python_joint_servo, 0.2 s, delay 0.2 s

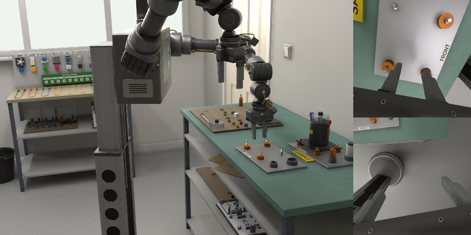R joints -28 139 49 131 -65 36 141, 390 -299 392, 0 0 -100, 50 -87 0, 110. L joints 88 6 -110 83 -70 0 100, 528 65 76, 1 0 -100, -92 -38 -1, 40. Torso joints 830. Base. Camera 360 -1677 666, -11 95 -28, 99 10 -3
right.servo_j([-0.490, 2.431, 0.860, 2.279, -1.139, 0.631, 2.469])
right.gripper.move(0.110)
left.servo_j([1.535, 0.105, -1.914, 1.456, -1.223, -0.003, 1.752])
left.gripper.move(0.040)
torso.move(0.830)
base.move(0.000, 0.000, 0.000)

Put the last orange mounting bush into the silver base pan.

right.servo_j([-0.489, 2.430, 0.863, 2.277, -1.144, 0.635, 2.466])
left.servo_j([1.588, 0.348, -1.916, 1.624, -1.236, -0.004, 1.986])
left.gripper.move(0.045)
torso.move(0.829)
